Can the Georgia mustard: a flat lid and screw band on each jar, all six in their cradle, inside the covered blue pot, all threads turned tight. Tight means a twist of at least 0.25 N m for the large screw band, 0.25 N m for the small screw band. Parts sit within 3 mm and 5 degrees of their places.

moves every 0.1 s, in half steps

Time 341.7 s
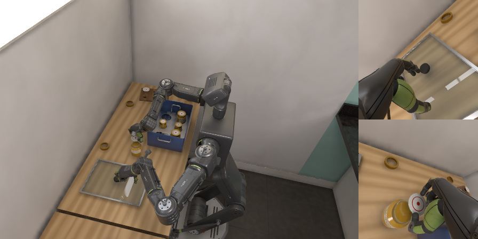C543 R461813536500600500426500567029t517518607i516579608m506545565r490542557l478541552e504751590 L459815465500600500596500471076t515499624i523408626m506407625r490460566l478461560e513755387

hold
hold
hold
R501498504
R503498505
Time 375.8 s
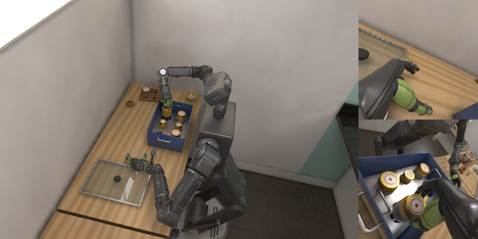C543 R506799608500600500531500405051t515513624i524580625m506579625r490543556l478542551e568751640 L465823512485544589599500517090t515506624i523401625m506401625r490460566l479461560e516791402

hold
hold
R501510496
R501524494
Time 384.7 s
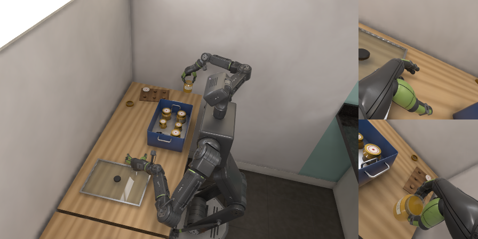C543 R542786663500600501400500498045t516516625i524577625m506576626r490540558l479540553e626734623 L465823512485544589599500517090t515506624i523401625m506401625r490460566l479461560e515791401

R435452421500506500500
R432464416498506500500r500501498l500501498
R432472414498506500500
R432478414500506500500
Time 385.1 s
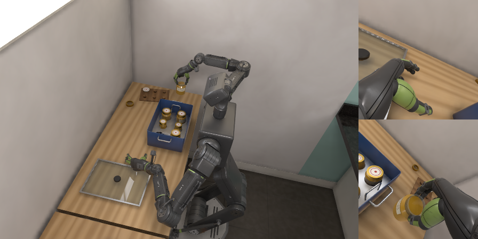C543 R527779646501600500400501502045t516516625i524577625m506576626r490541556l478541551e623728624 L465823512485544589599500517090t515506624i523401625m506401625r490460566l479461560e515791401

R432480414500506502500r499502499l500501499
R430482414500506502500
R432482414500506500500
R432482414498506500500
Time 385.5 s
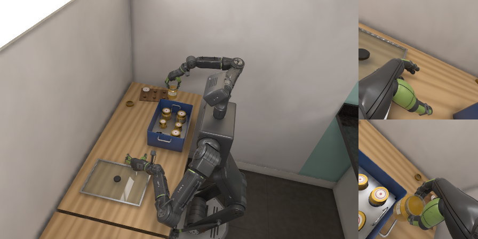C543 R512776627501600501400501506045t516516625i524577625m506576626r490543556l478542551e613727629 L465823512485544589599500517090t515506624i523401625m506401625r490460566l479461560e515791401

R432482414498506502500
R432484414500506500500
R432486416500506500500
R432488418500506502500e345634529
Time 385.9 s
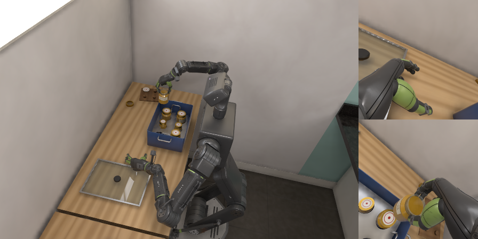C543 R497774610501600500401501510045t516516625i524577625m506576626r490543556l478542551e591743639 L465823512485544589599500517090t515506624i523401625m506401625r490460566l479461560e515791401

R432488416500506502500e338612504
R431490410500504502500e340576483
R432498408500504500500e351550467
R433508410500504500500
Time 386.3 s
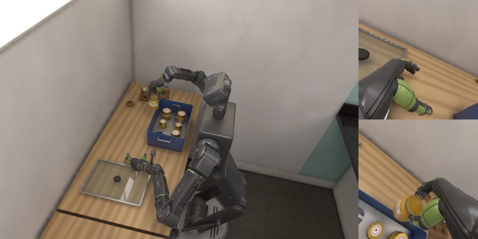C543 R482774592500600500401500514045t516516625i524577625m506576626r490543556l478542551e558761637 L465823512485544589599500517090t515506624i523401625m506401625r490460566l479461560e515791401

R433514411500504500500
R436526415500506500500
R439536419500506502500
R445552428500504502500t501531492
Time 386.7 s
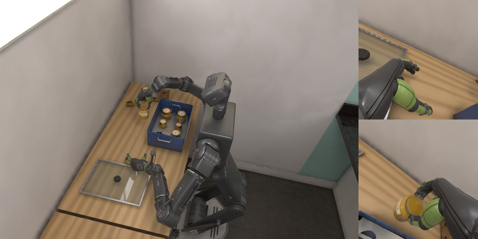C543 R468782574500600500402500518045t516516625i524577625m506576626r490543556l478542551e535767625 L465823512485544589599500517090t515506624i523401625m506401625r490460566l479461560e515791401

R450564435500504502500
R461580447500504500500
R471592459500504500500
R483594475
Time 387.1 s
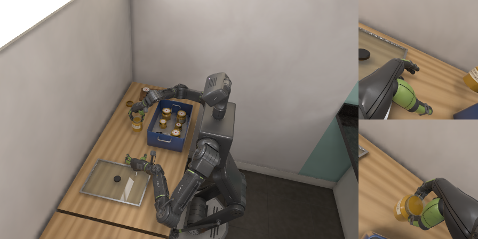C543 R460800563501600500402501521045t515516625i524577625m506576626r490543556l478542551e528776616 L465823512485543589599500517090t515506624i523401625m506401625r490460566l479461560e516791401

R491588487
R497572496
R502554500
R504534499
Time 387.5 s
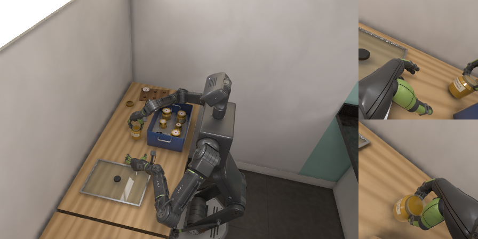C543 R459815562501600500402501521045t515516625i524577625m506576626r490543556l478542551e531784614 L465823512485544589599500517090t515506624i523401625m506401625r490460566l479461560e516791401

R502518500
R502506500
R502500500
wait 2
Re498494502
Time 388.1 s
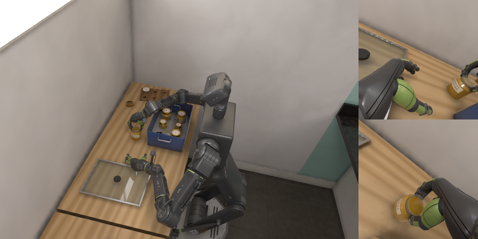C543 R459817562500600500402500521045t515516625i524577625m506576626r490543556l478542551e532785614 L465823512485543589599500517090t515506624i523401625m506401625r490460566l479461560e515791401

Re492474512
Re488454521
Re486446519
Re487446517
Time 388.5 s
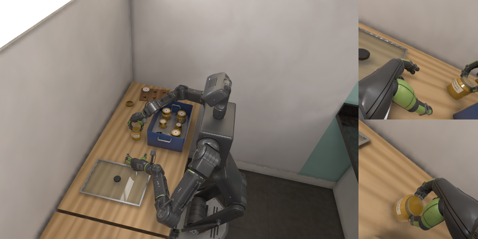C543 R459817562500600500402500521045t514516624i524577625m506576626r490543556l478542551e530777617 L465823512485543589599500517090t515506624i523401625m506401625r490460566l479461560e515791401

Re489448515
Re486446509
R500498500e487450507
Re490466502
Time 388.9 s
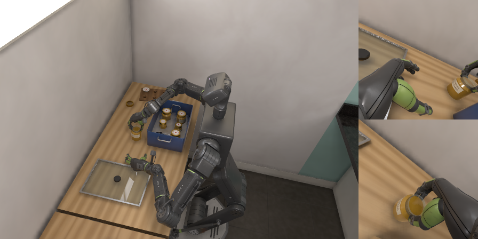C543 R459817562501600500402501521045t514516624i524577625m506576626r490543556l478542551e528766620 L465823512485543589599500517090t515506624i523401625m506401625r490460566l479461560e515791401

R500498500500502502500
hold
R502498500
hold
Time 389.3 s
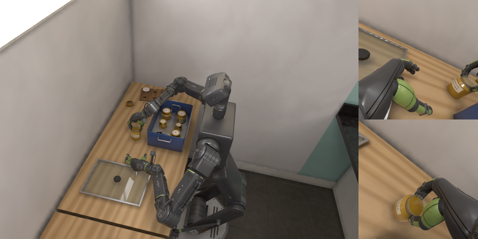C543 R458817562500600500402500522045t514516624i524577625m506576626r490543556l478542551e527764620 L465823512485543589599500517090t515506624i523401625m506401625r490460566l479461560e515791401

R502496500
hold
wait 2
R502496500t504531491i499485497m499482494
hold
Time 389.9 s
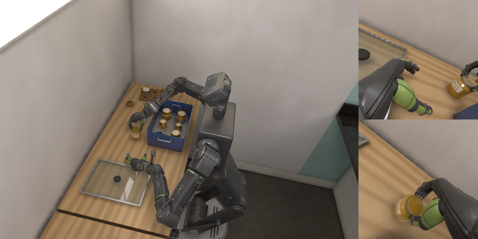C543 R458817562500600500402500522045t515516624i524577625m506576626r490543556l478542551e527764620 L465823512485543589599500517090t515506624i523401625m506401625r490460566l479461560e516791401

hold
hold
Rt502530493i499486498m500484495 L502496500
R502498500t501515498i500493499m500492498 L502480500
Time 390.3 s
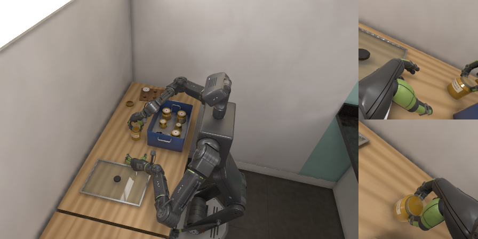C543 R458817562500600500402500522045t516516624i524577625m505576626r490543556l478542551e527764620 L465823512485544589599500517090t515506624i523401625m506401625r490460566l479461560e515791401

Rt500499500i500501500m500501500 L502460500
Rt500498500i500502500m500502500 L502438500
Rt500496500i500504500m500504500 L502420500
Rt500489500i500511500m500511500r500498502l500499502 L500408500e472454491
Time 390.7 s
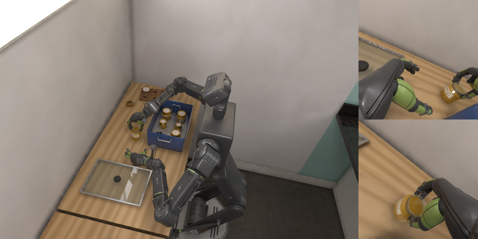C543 R458817562500600500402500522053t515512624i524580625m505580626r490543556l478542551e527764620 L465809512485544589599500517090t515506624i523401625m506401625r490460566l479461560e513786400

R502496500t500489500i499513500m501513500r500499504l500499503 L500404500e468450494
R502484500t500493500i499507500m501509500r500498507l501498506 L502412500e473454495
R504470499t500498500m501503500l501499503 L502426502
R504454499r500500504l501498503 L502444500
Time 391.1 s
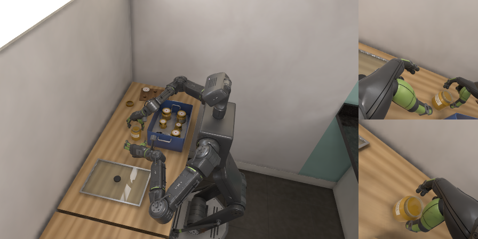C543 R459813562500600500402500522072t515503624i524590626m506590626r490541563l478540556e527763620 L465791512485544589599500516090t515506624i523401625m506401625r490460566l479461560e507776398

R504448501t500501500m500499500r500500502l501499503 L502462500
R502454500r500500502 L502480500
R502466500r500500502
R502482500r500500502l500500501
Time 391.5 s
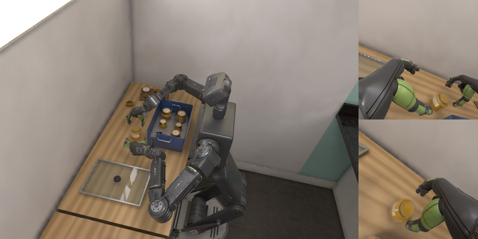C543 R459804562500600500402500522071t515504624i524590626m506590626r490541565l479539559e526759621 L465788512485544589599500516090t515506624i523401625m506401625r490460566l479461560e506774398

Rr500499501l500500501
hold
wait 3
R504498501 L503496504
hold
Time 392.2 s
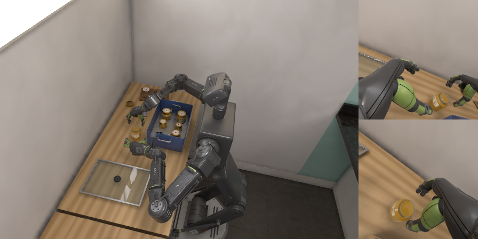C543 R459804562500600500402500522071t515504624i524590626m506590626r490540566l479539559e527759621 L465788512485543589599500516090t515506624i523401625m506401625r490460566l479461560e506774399

L502498502
hold
hold
B500499500
B500491500
